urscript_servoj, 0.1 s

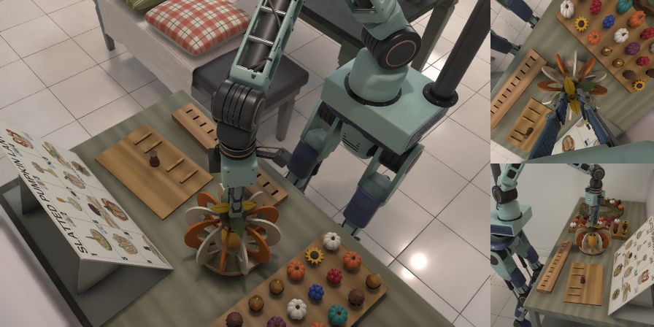R joints 28 36 43 94 -27 61 -122, 542 27 182, -1 0 -100, 57 82 0, 24. Torso joints 406. Base. Camera 888 368 939, -45 -42 -79, -73 68 6
servoj([0.4851, 0.6266, 0.7522, 1.6490, -0.4684, 1.0686, -2.1218])
rq_move(210)
set_torso([0.406])
set_base([0.000, 0.000, 0.0000])

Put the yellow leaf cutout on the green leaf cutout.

servoj([0.4797, 0.6387, 0.7429, 1.6602, -0.4788, 1.0460, -2.1136])
rq_move(217)
set_base([0.000, 0.000, -0.0001])
